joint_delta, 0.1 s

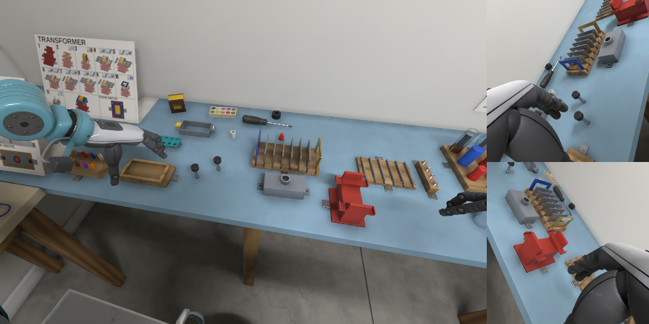R joints 60 93 -64 129 80 -46 10, 384 -334 194, 0 -1 -100, 87 50 0, 96, tips 15 -12 123, 21 106 124, 4 106 125. L joints 36 95 -42 130 81 -44 11, 381 337 192, -1 0 -100, -87 49 1, 96, tips 15 12 123, 21 -106 124, 4 -106 125. Torso joints 382. Base. Head 15 48. Camera 121 21 577, 65 17 -74, 26 -97 0

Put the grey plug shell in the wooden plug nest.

R500502500503499500501500 L499505498503500506501500 B552492464
